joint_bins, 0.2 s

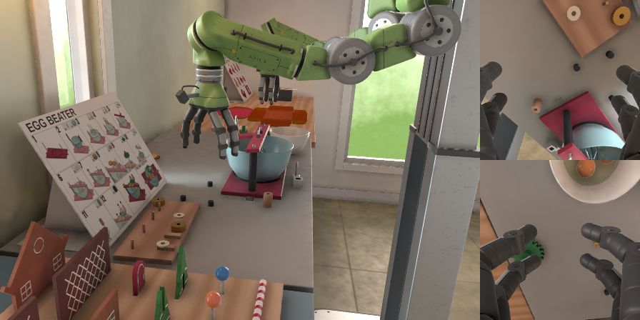R joints 37 -24 78 54 129 136 10, 393 -432 1007, 0 0 -100, 15 99 0, 43, tips 19 -30 146, 18 29 147, -18 30 147, -18 -30 147. L joints 6 -23 79 50 131 133 -91, 475 238 1002, 0 0 -100, 81 -59 0, 116, tips 18 65 147, 18 -67 147, -18 -68 147, -18 67 147. Torso joints 842. Base. Camera 265 1153 1269, 14 -94 -31, -99 -15 3

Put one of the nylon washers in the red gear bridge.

128 128 128 128 128 128 128 88 128 128 128 128 128 128 128 128 128 128 128 128 128 131 124 127 130 124 129 203 128 125 128 128 133 128 128 133 128 128 123 128 128 128 128 128
